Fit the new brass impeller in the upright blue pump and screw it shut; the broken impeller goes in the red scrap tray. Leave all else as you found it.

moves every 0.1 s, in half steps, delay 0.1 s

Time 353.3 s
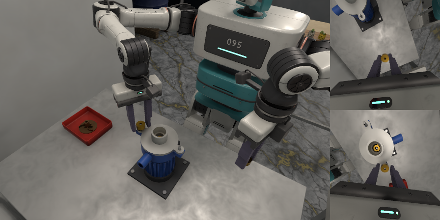C544 R483629363500600499415500448039e452567431 L553614322500600500578500563027e628540324

R500500500502400501500e500500500
R500500500500398500500
R500500500500398500500
R500500500500406500461
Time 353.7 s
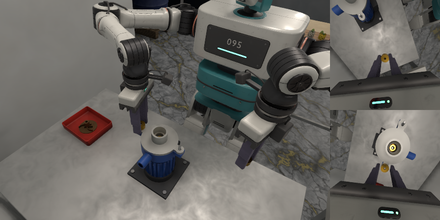C544 R483630363500600500475500403039e452568431 L554614322500600500578500563027e628540324

R500500500500436500500
R500500500500470500500
R500500500500490500500
hold
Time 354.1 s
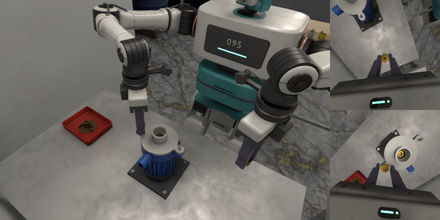C544 R483629363500600500515500401031e452569431 L553614323500600500578500563027e628540324

hold
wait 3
R500500500500546500500
R500500500500592500500
R500500500500606500500e501488503
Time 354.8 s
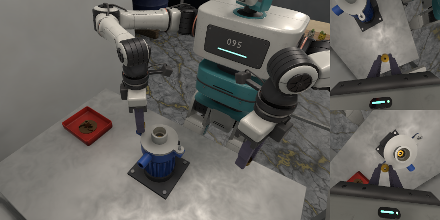C544 R483629363500600500502500400027e452569431 L553614323500600500578500563027e628540324

R500500500500606500500
R500500500500608500500
R500500500500608500500
R500500500500608500500
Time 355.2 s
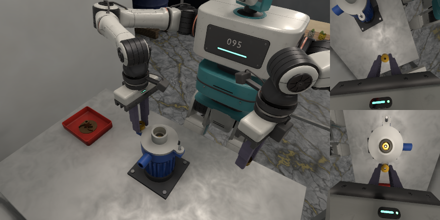C544 R483630363500600500428500430027e452567431 L554614323500600500578500563027e628540324

R500500500500608500500e503488499
R501500498501606498500
R499500497501606498500
R498500499501608498500
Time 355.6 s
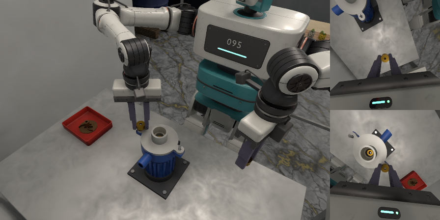C544 R483630363500600500400500505027e452565432 L554614323500600500578500563027e628540324

R498500499500608500500
R498500499500608500500e502488501
R498500499500608500500
R498500499500608500500
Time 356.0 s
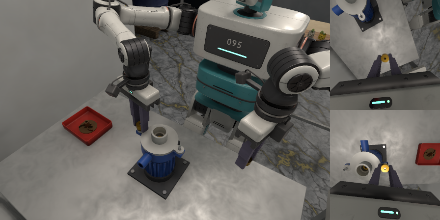C544 R483630363500600500436500577027e452564432 L554614323500600500578500563027e628540324

R498500499500608500500
R498500499500608500500e504484500
R498500499500600500500
R498500499500562500500
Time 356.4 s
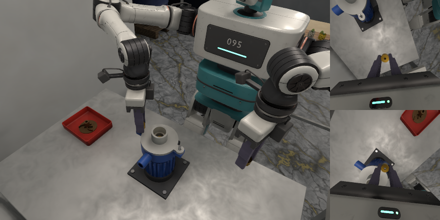C544 R483630363500600500512500599027e453561432 L554614323500600500578500563027e628540324

R498500499500524500500
hold
hold
R500500500500504500521
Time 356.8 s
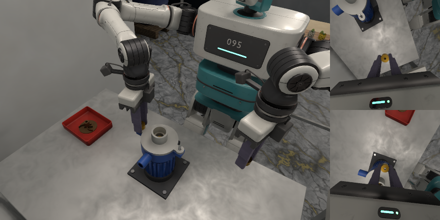C544 R483630363500600500538500593027e453560432 L553614323500600500578500563027e628540324

hold
hold
hold
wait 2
R500496500
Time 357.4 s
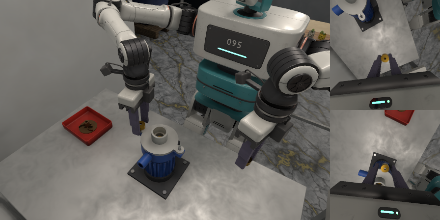C544 R483630363500600500539500592048e453560432 L553614322500600500578500563027e628540324

R500478500
R498458503500498500500 L496498502
R487450520500488500500 L472498515
R473452540500478500540 L442496530
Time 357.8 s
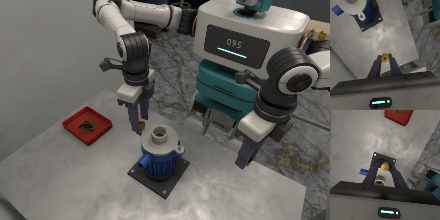C544 R483625363500600500538500592048e454558432 L553614323500600500578500563027e628540324

R460462557500472500540 L418496541
R451470571500468500540 L407498548
R448476576501466498540 L406504550
R447482578501466498540 L406508550
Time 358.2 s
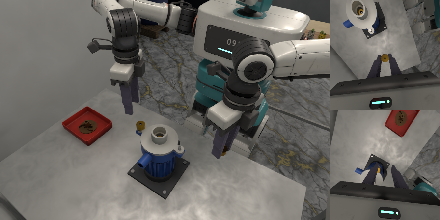C544 R475616375500600499519501598056e450557446 L537614331501600500578499563027e611537326

R449486579502468501522 L410518546e409502529
R447488578502468501500 L420528542
R447492578502468501500e500516580 L448532527
R451498575502468501500 L477534511
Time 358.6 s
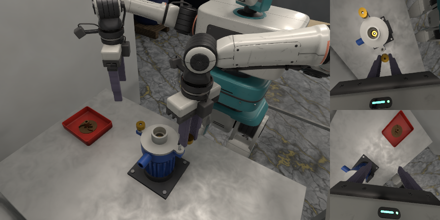C544 R463612393500600500494500600099e447561464 L517618341501600500578499563027e590538331

R460502560500474500500 L494522501
R471508543500482500500 L500510500
R484508523502490501500
hold
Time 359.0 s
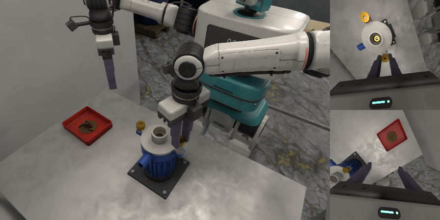C544 R454613406500600499474501597099e448566479 L514623343500600500578500563027e587540332

hold
hold
hold
L500504500
